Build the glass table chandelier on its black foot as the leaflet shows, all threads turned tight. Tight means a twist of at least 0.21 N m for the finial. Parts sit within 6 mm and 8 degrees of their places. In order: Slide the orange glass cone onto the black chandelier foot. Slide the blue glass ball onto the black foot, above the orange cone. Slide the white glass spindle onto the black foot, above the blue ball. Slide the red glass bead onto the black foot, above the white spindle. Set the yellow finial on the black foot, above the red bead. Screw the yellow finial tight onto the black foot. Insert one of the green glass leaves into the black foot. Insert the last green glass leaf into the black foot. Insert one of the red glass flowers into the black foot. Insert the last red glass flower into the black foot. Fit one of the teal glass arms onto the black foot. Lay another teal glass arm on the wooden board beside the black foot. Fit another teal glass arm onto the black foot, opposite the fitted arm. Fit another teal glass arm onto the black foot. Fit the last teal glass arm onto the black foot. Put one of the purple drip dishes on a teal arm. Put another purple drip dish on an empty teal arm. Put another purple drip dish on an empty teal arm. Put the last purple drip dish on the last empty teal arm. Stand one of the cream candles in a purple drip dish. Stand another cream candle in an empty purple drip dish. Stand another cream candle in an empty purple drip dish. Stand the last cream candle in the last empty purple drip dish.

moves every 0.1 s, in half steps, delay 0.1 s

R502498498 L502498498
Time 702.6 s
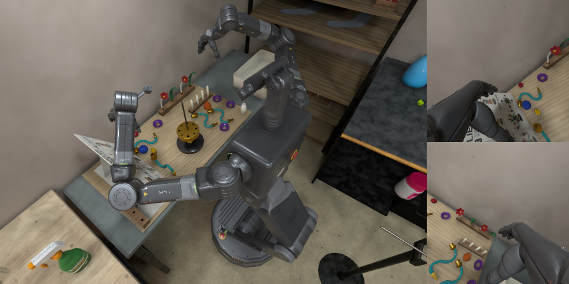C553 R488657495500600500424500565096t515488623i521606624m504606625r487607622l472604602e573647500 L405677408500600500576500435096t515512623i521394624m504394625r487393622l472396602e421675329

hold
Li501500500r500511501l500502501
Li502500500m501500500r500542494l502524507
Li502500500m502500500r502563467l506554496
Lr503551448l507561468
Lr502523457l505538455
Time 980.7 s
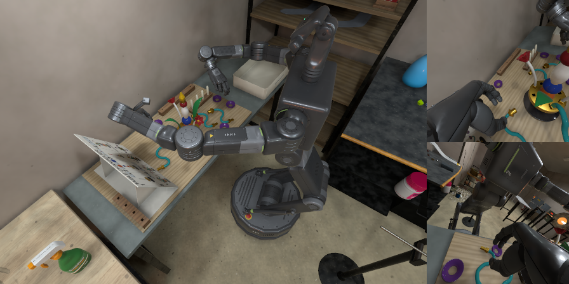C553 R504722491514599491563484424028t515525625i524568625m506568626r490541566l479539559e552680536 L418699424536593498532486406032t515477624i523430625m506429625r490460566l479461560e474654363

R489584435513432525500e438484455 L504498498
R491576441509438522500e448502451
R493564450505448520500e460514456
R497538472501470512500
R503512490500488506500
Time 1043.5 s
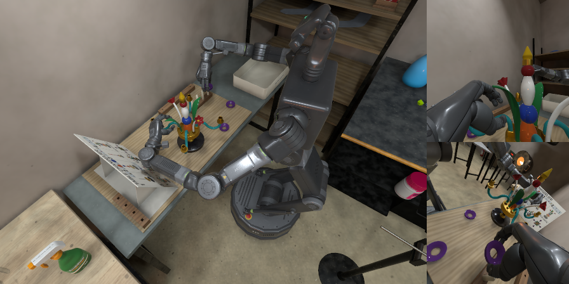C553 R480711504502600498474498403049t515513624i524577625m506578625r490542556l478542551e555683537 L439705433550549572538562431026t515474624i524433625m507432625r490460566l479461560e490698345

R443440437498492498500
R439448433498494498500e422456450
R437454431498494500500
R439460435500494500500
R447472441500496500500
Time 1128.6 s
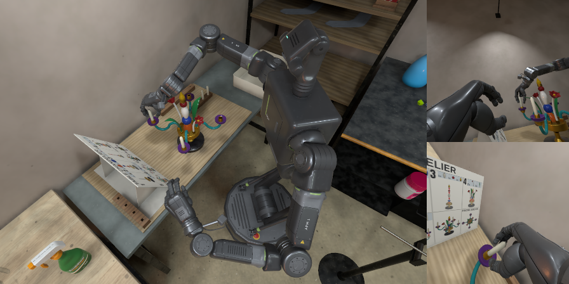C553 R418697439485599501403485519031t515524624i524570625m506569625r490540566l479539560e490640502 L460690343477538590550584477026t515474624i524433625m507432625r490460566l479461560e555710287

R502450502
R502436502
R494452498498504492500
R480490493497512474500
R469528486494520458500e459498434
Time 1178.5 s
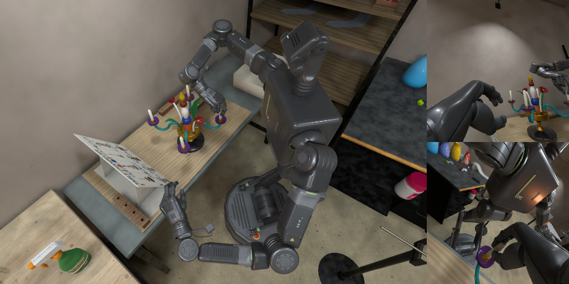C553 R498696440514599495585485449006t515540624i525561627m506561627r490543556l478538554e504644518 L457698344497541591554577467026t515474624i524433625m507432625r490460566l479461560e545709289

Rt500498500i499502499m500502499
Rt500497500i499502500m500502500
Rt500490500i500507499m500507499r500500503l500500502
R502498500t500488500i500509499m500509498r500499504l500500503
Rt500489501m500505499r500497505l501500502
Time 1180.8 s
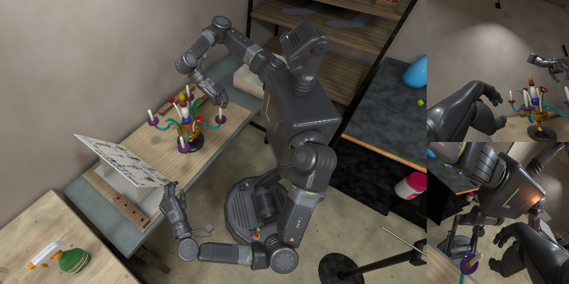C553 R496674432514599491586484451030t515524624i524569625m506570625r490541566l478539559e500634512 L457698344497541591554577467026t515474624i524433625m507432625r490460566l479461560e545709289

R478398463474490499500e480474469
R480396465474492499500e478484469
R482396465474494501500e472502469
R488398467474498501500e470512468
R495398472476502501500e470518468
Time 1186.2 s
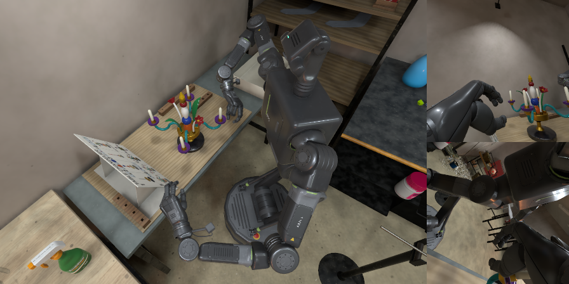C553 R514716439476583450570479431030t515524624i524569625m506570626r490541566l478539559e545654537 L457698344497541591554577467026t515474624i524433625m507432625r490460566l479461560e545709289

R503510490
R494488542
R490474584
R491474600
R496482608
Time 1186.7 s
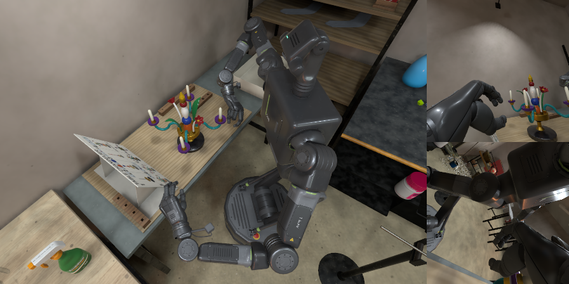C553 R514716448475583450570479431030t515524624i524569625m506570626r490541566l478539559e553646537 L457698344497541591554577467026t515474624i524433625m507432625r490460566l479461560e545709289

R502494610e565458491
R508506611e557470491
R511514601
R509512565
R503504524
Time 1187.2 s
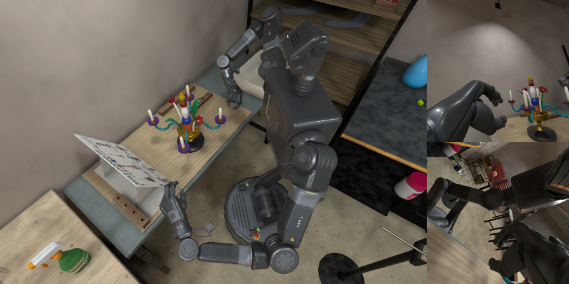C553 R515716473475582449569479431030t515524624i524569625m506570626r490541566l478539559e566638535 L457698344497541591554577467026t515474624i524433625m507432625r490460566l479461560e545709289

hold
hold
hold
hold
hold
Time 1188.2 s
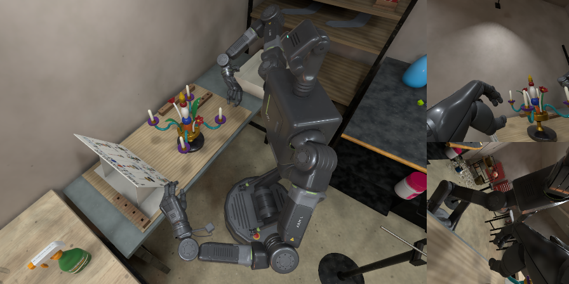C553 R515717474475583450570479431030t515524624i524569625m506570626r490541566l478539559e566638535 L457698344497541591554577467026t515474624i524433625m507432625r490460566l479461560e545709289

hold
hold
hold
hold
hold
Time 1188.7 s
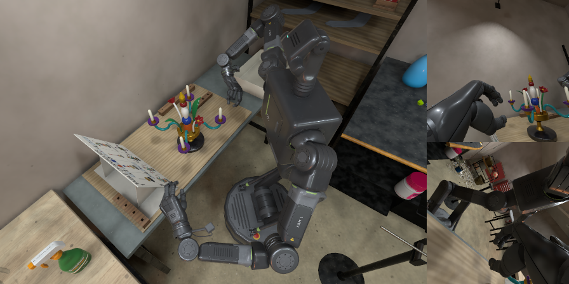C553 R515717474475583450570479431030t515524624i524569625m506570626r490541566l478539559e566638535 L457698344497541591554577467026t515474624i524433625m507432625r490460566l479461560e545709289

done
